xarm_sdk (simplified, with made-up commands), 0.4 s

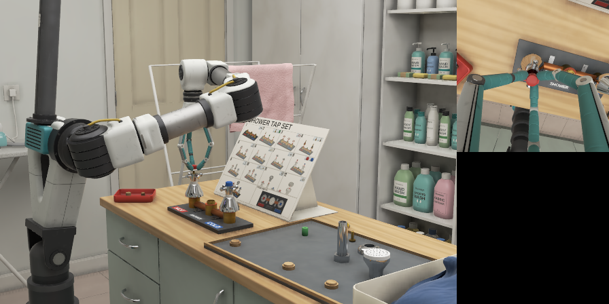R 491 33 1025, 0 0 -100, -31 -95 0, 15, tips 0 -15 199, 11 7 199, -11 9 199. Base. Camera -575 -1607 1430, 58 79 -18, 81 -59 -1
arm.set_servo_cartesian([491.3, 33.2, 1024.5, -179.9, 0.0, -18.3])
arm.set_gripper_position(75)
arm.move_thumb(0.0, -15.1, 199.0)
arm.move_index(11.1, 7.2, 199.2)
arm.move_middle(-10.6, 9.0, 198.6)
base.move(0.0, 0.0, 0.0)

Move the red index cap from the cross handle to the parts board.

arm.set_servo_cartesian([490.8, 23.3, 1041.2, -179.9, 0.0, -18.3])
arm.set_gripper_position(3)
arm.move_thumb(0.0, -7.0, 195.8)
arm.move_index(3.1, 1.2, 196.2)
arm.move_middle(-3.6, 3.9, 195.5)
base.move(0.1, 0.0, 0.0)
